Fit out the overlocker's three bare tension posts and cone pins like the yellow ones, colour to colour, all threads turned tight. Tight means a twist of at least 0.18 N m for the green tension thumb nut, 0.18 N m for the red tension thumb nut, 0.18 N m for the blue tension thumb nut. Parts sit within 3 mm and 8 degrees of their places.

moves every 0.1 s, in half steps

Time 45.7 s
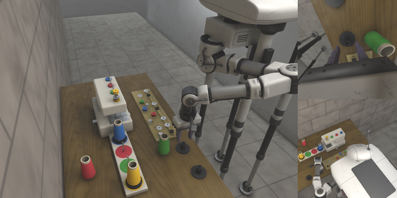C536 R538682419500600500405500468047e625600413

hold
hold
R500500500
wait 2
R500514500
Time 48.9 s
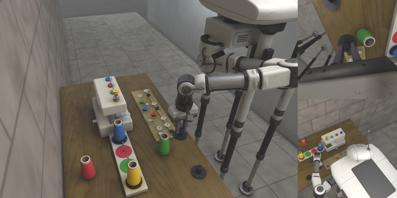C536 R532667418500600500405500467022e621594412

R456472493
R433490492
R412498488
R397500487
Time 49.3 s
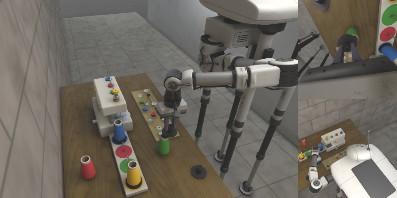C536 R519663417501600500405501467022e607591405

R393500488
R397504487
R403506488e405516477
R401514488
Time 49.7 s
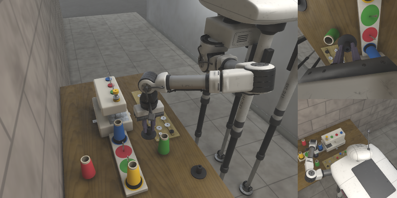C536 R496664414501600500405501467022e584593399

R397520487
R403520486
R415518487
R441518492
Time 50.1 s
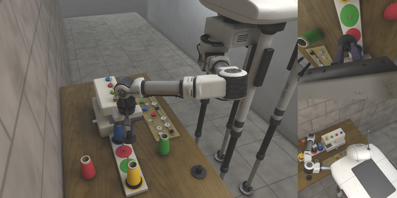C536 R476668411501600500405501467022e564597398

R466516495
R487510497
hold
R500500500
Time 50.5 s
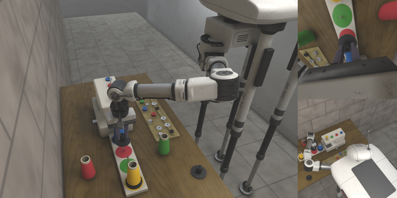C536 R471671411500600500405500467022e559598398

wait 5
R500502500
R500504500
R500506500
R500508500
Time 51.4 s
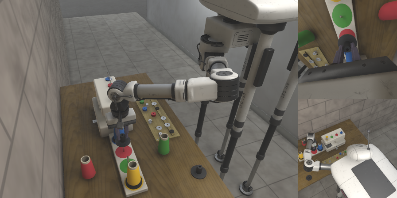C536 R471671411500600500405500467022e559599398

R500508500
R500508500
R500506500
R500506500
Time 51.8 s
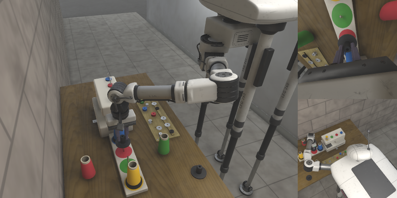C536 R471673411500600500405500467022e559600398

hold
hold
hold
R500520500
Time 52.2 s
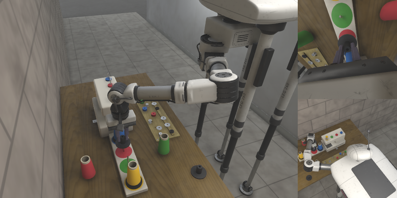C536 R471673411500600500405500467022e559600398

R500542500
R500554500
R500554500
R500540500
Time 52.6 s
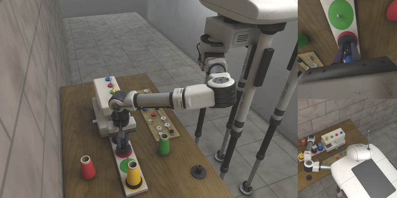C536 R471684411500600500405500467022e558605397

R500524500
R500510500
hold
R500500500
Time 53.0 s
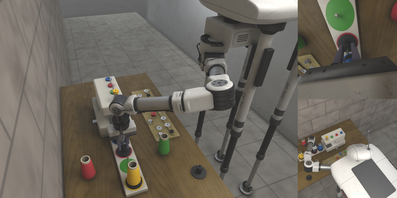C536 R471687411500600500405500467022e558606397

hold
R500500500500500500514
hold
hold
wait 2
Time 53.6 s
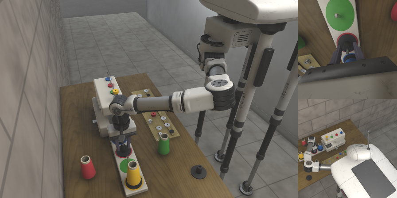C536 R471687411500600500405500467036e558606397

hold
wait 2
R500476500
R497450497
R483430485
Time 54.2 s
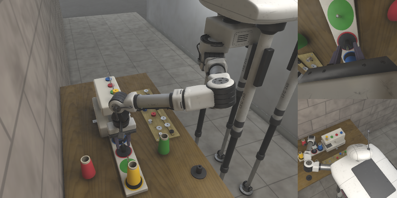C536 R471682411500600500405500467036e558604397

R463428471500500500527
R441442453
R424464441
R416478434
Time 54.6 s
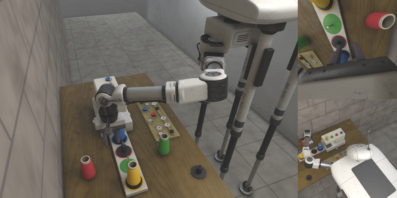C536 R459669401500600500405500467036e549600400

R416488432
R421492437
R429496444
R448498458
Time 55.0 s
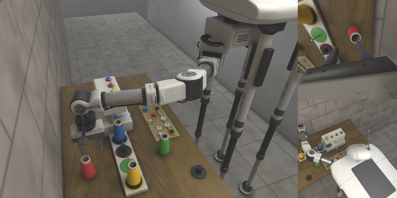C536 R443667388500600501405500467063e530604407

R468500474
R485500487
R495500495
hold
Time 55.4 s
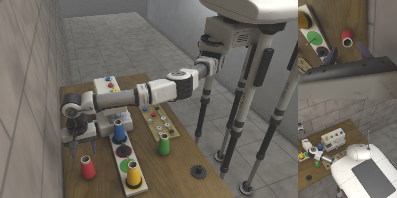C536 R438667384500600500405500467063e525606410

hold
hold
R499514496
R497530497
R498538498
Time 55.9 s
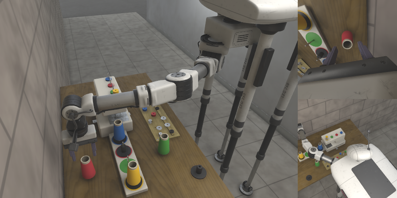C536 R438670384500600500405500467063e524607410

R500538500
R500530500
R500520500
hold
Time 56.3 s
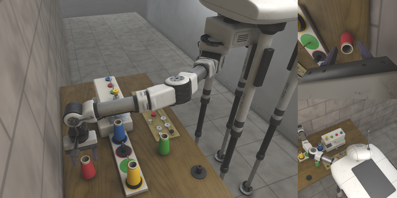C536 R438676384500600500405500467063e524610410

hold
R500500500500500500475
hold
hold
hold
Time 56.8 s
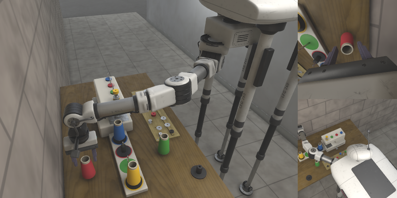C536 R438677384500600500405500467053e524610410

hold
hold
hold
hold
R507480505
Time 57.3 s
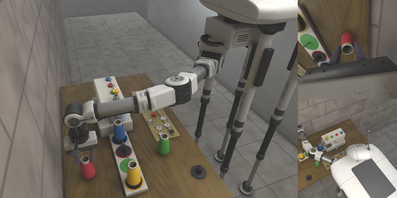C536 R438676384500600500405500467040e524610410

R517460513
R539446530
R558442549
R569442557e583458468
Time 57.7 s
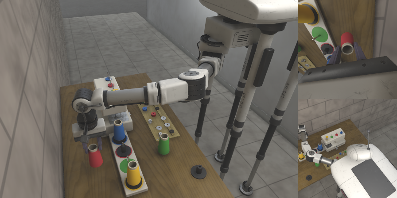C536 R448665392500600499405500467040e535603405

R572444558
R567450555
R560456551
R550470542
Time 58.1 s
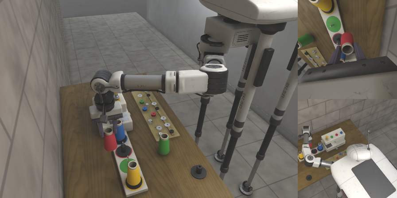C536 R461655403500600499405499467040e550594401

R542484534
R540494534
R542500534
R530512524
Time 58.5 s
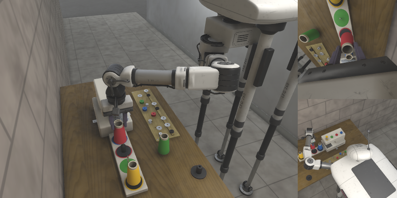C536 R470654410500600499405500467040e559591400

R515524513
R505532505
R502530502
R500518500
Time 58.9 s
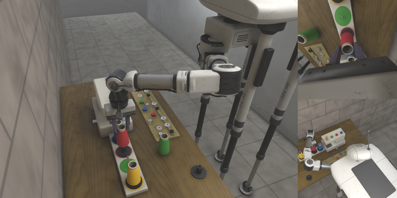C536 R471661411500600500405500467040e560593399

hold
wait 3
R500500502
R502502502
R502504502
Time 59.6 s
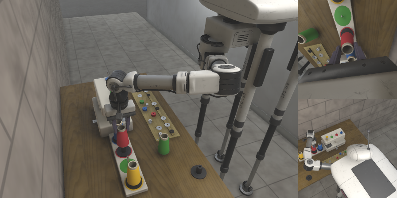C536 R471661411500600500405500467040e560594399

R500508500
R500510500
R500510500
R500510500
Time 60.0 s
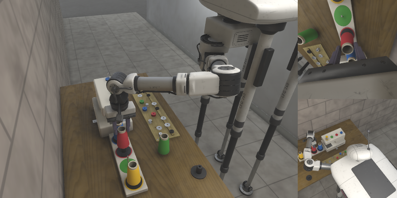C536 R471663411500600500405500467040e560595399

R500510500
R500510500
R500510500
R500510500
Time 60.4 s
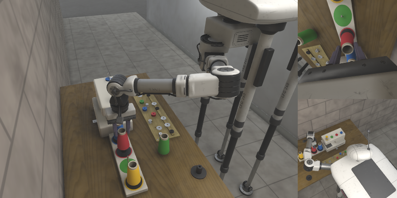C536 R471666411500600500405500467040e560596398

R500510500
R500510500
R500512500
R500512500
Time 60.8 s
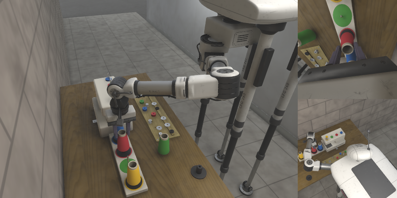C536 R471668411500600500405500467040e560597398

R500510500
R500508500
R500510500
R500508500
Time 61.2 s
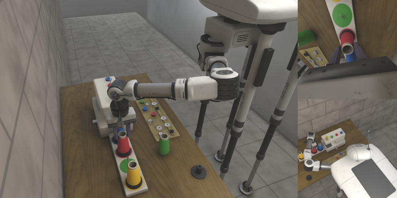C536 R471670411500600500405500467040e559598398

hold
hold
R500504500500500500514
hold
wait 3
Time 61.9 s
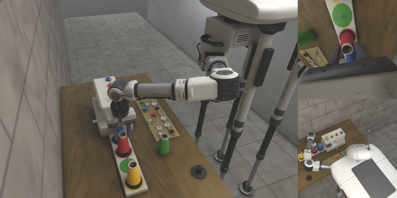C536 R471671411500600500405500467050e559598398

hold
hold
hold
R500478500
R502458500
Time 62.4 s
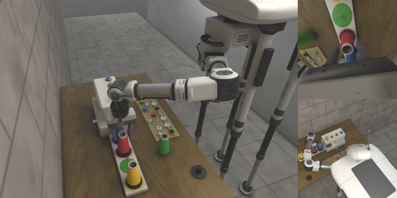C536 R471670411500600500405500467054e560598398

R508458498
R519474494500500500493
R546488486
R575496478
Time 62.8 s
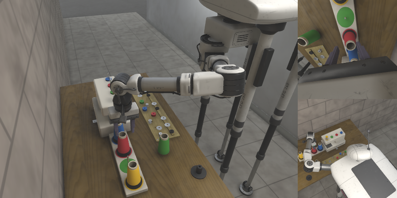C536 R476663410500600500405500468054e565594398

R596506471e598504498
R604514468
R604522468
R604526468
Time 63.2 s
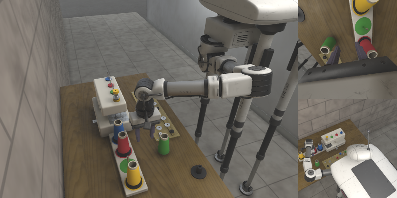C536 R498666403499600500405499467047e587595399

R604530468
R602532468
R602534470
R602534470
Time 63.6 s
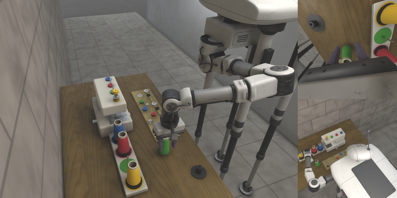C536 R520673396500600500405500467047e608597404

R602532468
R602534468
R594532472
R581528477
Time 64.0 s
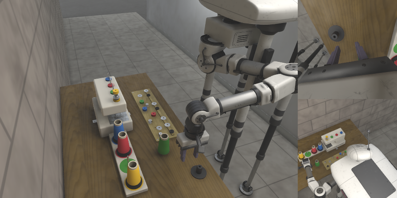C536 R541680390499600500405499467047e626600413

R559518481
R538512488e520494518
R519506494e508490509
hold
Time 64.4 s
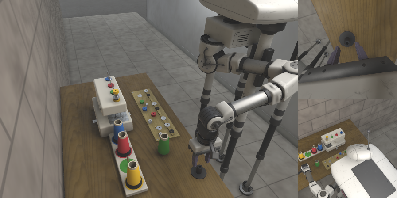C536 R550683387499600500405499467047e632600418

R500500500
hold
hold
R500514500
R500528500
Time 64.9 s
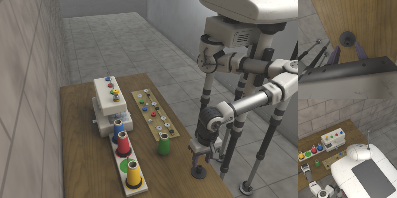C536 R551684387500600500405500467047e632600418

R500534500
R498532500
R498528500
R500518500
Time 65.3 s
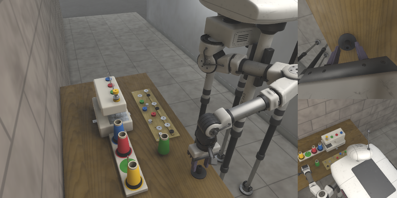C536 R550691387500600500405500467047e631604416

R500508500
R500502500
hold
R500500500500500500460
R500500500500500500460
R500500500500500500460
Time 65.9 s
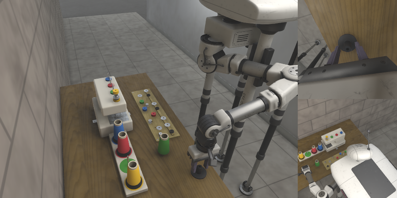C536 R550692387500600500405500467047e631604416

hold
R500500500500500500460
R500500500500500500469
hold
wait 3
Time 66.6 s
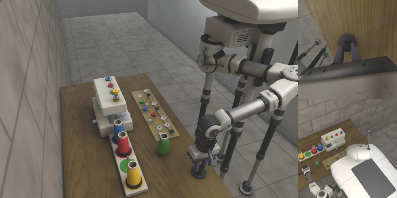C536 R550692387500600500405500467022e631604416

R492482500
R480466500
R454462504
R426466506
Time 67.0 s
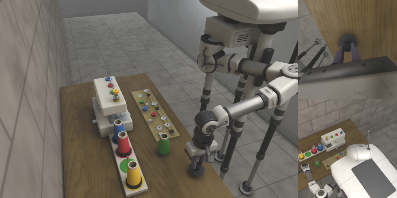C536 R546686387500600500405500467022e628602414

R407468506
R403468506
R404466508
R403466506
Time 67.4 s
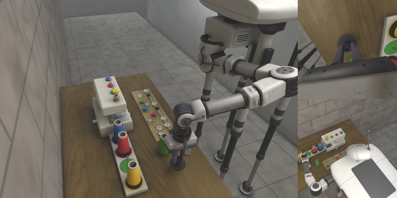C536 R525679389500600500405500467022e611599405

R403468506
R403468506
R403466506
R407468506
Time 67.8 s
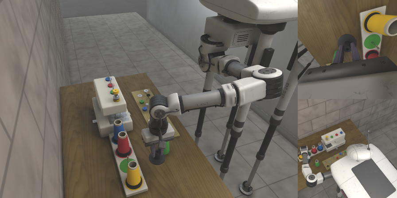C536 R504672390500600500405500467022e592597399

R417474505e424500488
R431478504e441504492
R448486505
R458494503
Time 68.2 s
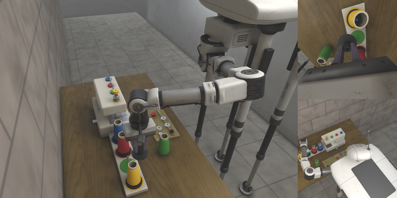C536 R489667391500600500405500467022e578597397

R451504502
R446510503
R458516503
R476516503
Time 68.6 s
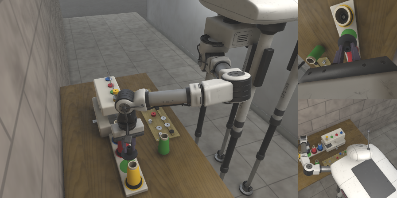C536 R479669392500600500405500468022e568599397

R490510500
R498504500
hold
hold
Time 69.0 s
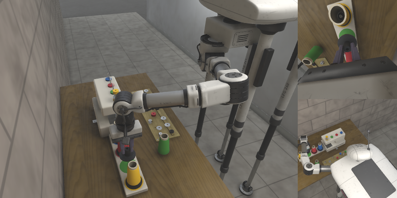C536 R478671392500600500405500467022e567599397

hold
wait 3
R500502500
R500504500
R500506500
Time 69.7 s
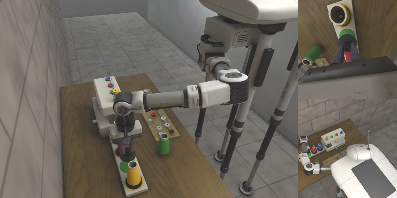C536 R478671392500600500405500467022e567600397

R500508500
R500508500
R500508500
R500506500
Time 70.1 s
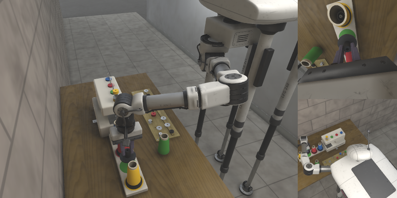C536 R478673392500600500405500467022e567600397

R500504500
R500502500
hold
hold
R500522500
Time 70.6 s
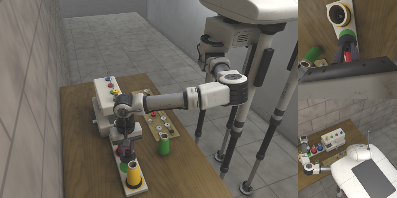C536 R478673392500600500405500467022e567601396

R500544500
R500556500
R500552498
R500540500
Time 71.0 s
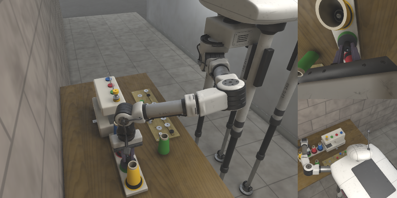C536 R478684392500600500405500467022e566606396

R500524500
R500510500
R500504500
hold
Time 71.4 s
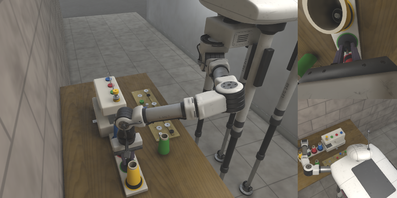C536 R478687392500600500405500467022e566608396

hold
R500500500500500500515
hold
hold
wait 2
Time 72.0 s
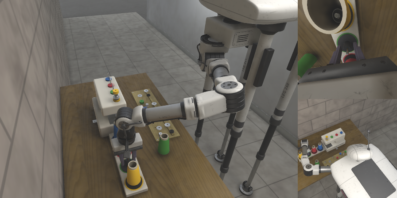C536 R478687392500600500405500467037e566608396

hold
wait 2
R500476500
R505448503
R523430513
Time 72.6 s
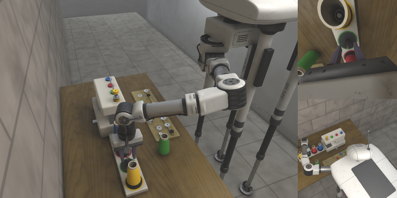C536 R479680392500600500405500468037e566605396

R545428527500500500526
R568444541
R587464551
R596480555e589480514
